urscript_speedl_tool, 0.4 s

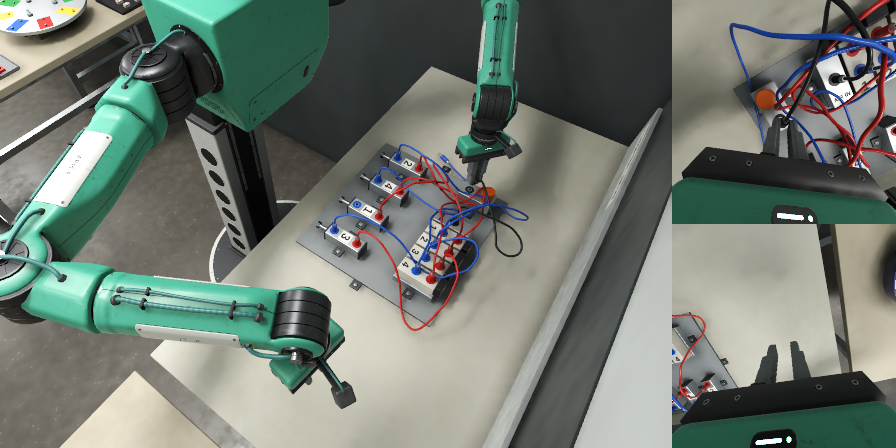R -43 742 218, 2 100 0, -69 1 -72, 20. L 340 841 722, 3 99 -15, -97 0 -25, 11. Base. Camera 956, 0 82 57, 100 1 0

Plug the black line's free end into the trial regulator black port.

speedl(in_tool([0.000, -0.001, 0.000, 0.00, 0.00, 0.00]), a=5) # right
rq_move(210) # right
speedl(in_tool([-0.022, -0.009, -0.015, -0.19, 0.86, 0.54]), a=5) # left
rq_move(255) # left
set_base([0.000, 0.000, 0.000])
